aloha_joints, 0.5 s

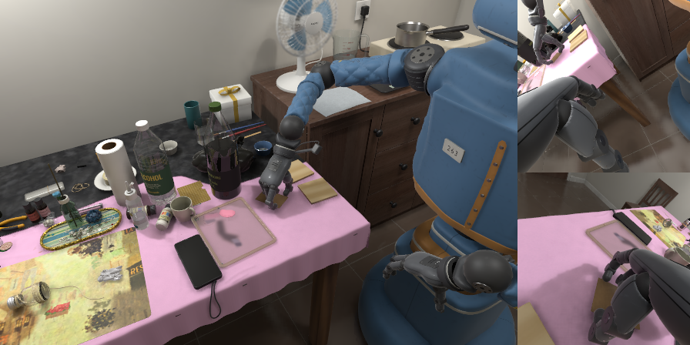R joints 68 63 -71 108 61 -48 31, 560 -269 5, -4 10 -99, 94 35 0, 28, tips 17 17 108, 27 77 109, 6 45 66, -13 41 58. L joints 44 45 -46 121 75 -73 -29, 419 131 -1, 0 0 -100, -9 100 0, 96, tips 17 13 122, 29 -106 123, 6 -107 125, -18 -107 121. Torso joints 239. Camera 921 400 720, -32 -72 -62, -90 44 -5
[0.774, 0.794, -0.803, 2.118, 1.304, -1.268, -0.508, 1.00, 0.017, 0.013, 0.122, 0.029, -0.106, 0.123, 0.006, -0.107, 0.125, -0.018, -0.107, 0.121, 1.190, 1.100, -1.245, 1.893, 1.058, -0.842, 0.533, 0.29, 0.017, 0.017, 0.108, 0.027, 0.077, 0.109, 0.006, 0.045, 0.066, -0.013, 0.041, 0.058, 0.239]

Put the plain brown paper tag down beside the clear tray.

[0.774, 0.793, -0.803, 2.118, 1.305, -1.268, -0.508, 1.00, 0.017, 0.013, 0.122, 0.029, -0.106, 0.123, 0.006, -0.107, 0.125, -0.018, -0.107, 0.121, 1.185, 1.100, -1.246, 1.893, 1.052, -0.837, 0.535, 0.13, 0.017, 0.020, 0.107, 0.026, 0.072, 0.108, 0.006, 0.045, 0.066, -0.013, 0.041, 0.058, 0.239]
